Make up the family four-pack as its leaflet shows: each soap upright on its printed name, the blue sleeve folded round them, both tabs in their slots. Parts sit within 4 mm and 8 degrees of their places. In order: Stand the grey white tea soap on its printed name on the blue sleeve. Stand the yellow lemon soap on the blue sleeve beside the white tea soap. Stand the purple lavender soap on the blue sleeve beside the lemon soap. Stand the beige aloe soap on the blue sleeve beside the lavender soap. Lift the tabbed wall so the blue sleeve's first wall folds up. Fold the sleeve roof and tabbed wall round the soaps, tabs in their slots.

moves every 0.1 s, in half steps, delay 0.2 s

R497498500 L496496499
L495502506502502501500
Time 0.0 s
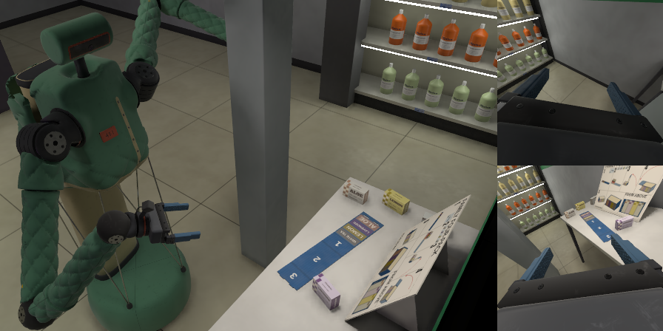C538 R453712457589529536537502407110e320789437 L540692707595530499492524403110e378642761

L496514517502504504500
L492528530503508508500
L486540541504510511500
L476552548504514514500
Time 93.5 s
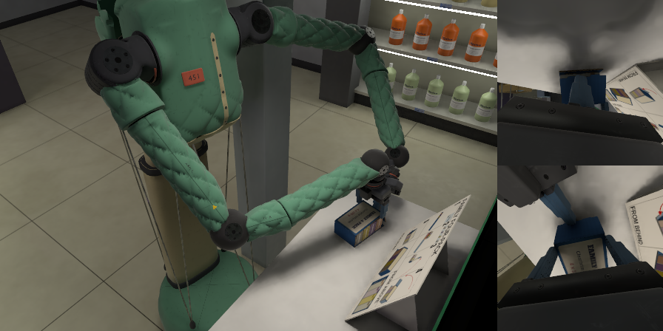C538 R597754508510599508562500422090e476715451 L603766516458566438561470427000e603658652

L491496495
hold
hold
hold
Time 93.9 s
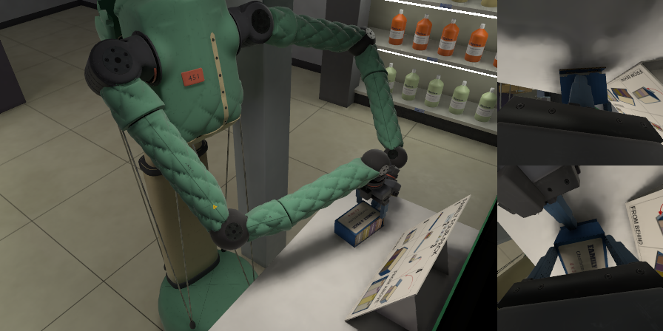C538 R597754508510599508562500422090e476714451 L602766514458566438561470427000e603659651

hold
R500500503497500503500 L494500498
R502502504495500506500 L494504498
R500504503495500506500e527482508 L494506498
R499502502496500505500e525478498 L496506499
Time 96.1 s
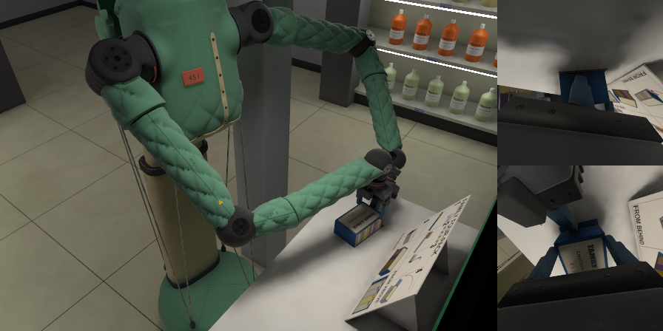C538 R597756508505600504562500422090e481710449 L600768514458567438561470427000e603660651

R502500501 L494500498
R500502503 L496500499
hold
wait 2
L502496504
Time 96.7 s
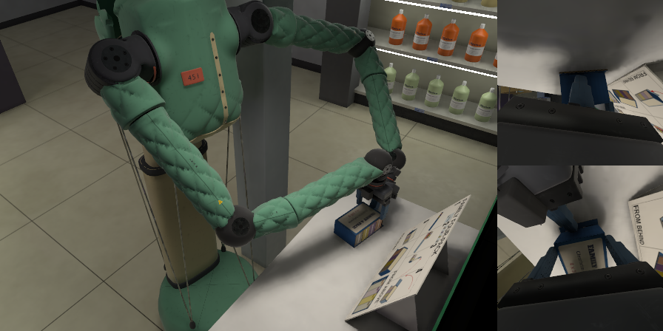C538 R597756508505600504562500422090e481709450 L600768514458567438561470427000e603660650

R500502503501500498520 L506494508
L505494507
L500494503
hold
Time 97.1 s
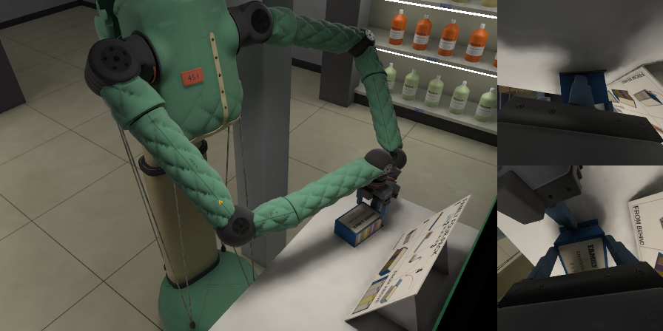C538 R598757509505600504562500422103e481709450 L602768515458566438561470427000e603660651

R497494497 L499492502
R496484499 L505482512
R497472500 L516468524
R497454500 L524452537
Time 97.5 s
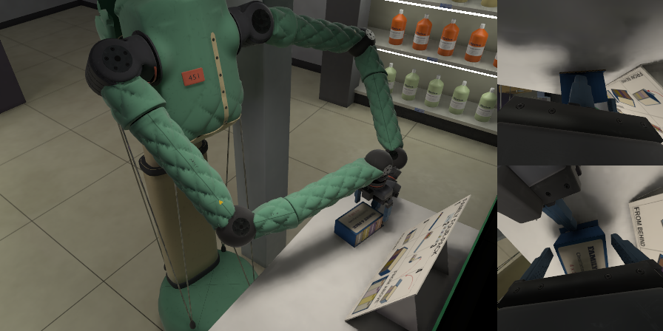C538 R598756508505600505562500422110e481710450 L602766516458566438561470427000e603658652

R497442500 L529442543500500500540
R497432500 L533436547500500500540
R497430500 L530436545500500500540
R497430500e529464485 L528438541500500500540
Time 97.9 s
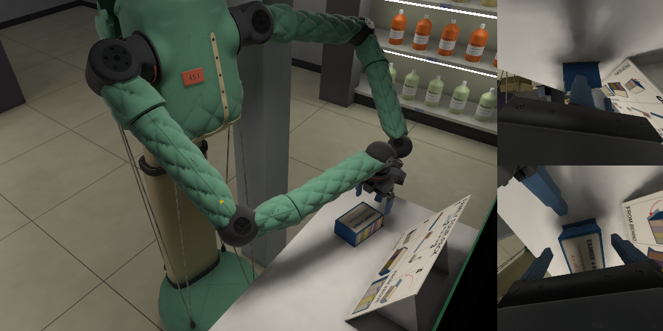C538 R598746508506600505562500422110e483706447 L609756524458566438561470427006e603647659

R497438500e531454477 L522444535500500500540
R497448500e529460482 L516454527500500500540
R497462500 L513466519500500500540
R496474502500500500500 L508476515500500500524
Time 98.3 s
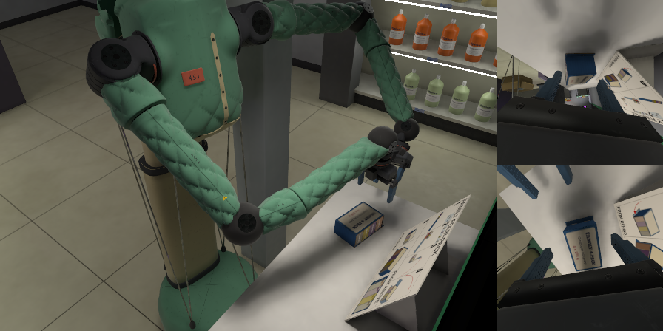C538 R598733508506600504562500422110e487699442 L614745531458567438562470427086e602636664

R497482500 L504484511
hold
hold
hold
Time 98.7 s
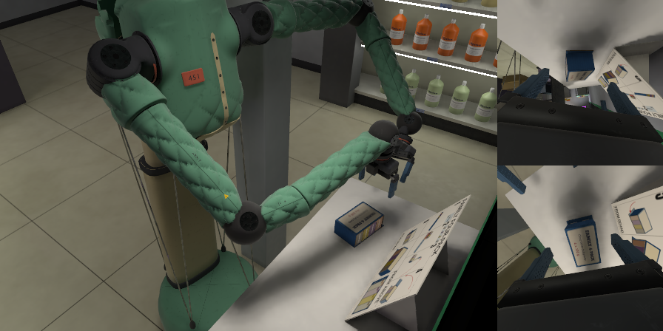C538 R598730508506600504562500422110e488697441 L616742534458567438562470427110e601632666

hold
hold
L494496498
hold
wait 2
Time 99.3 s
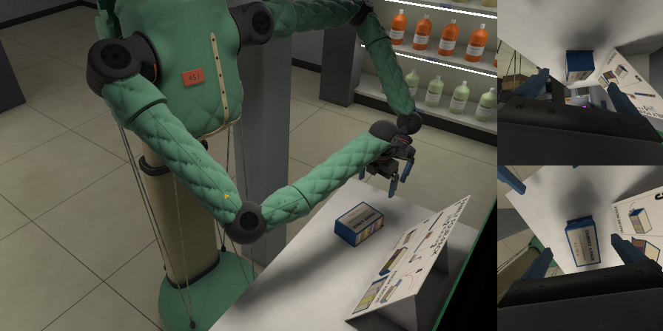C538 R598730508506600504562500422110e488697441 L615742533458566438562471427110e601633665

hold
hold
hold
hold
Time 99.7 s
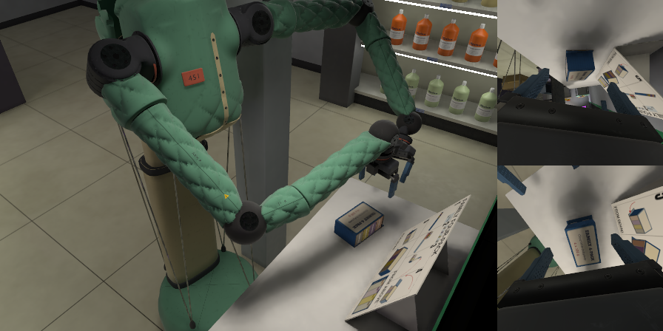C538 R598730508506600504562500422110e488697441 L615742533458566438562471427110e601633665

hold
hold
hold
hold
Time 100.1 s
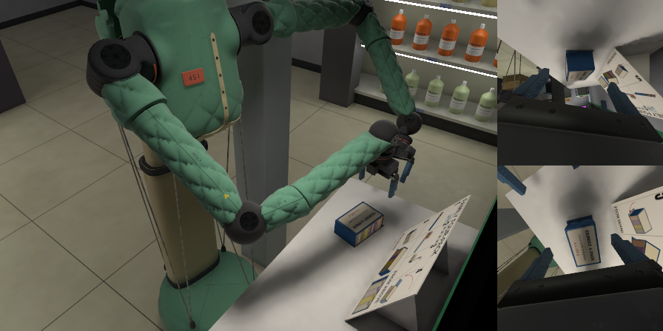C538 R598730508506600504562500422110e488697441 L615742533458566438562471427110e601633665

done
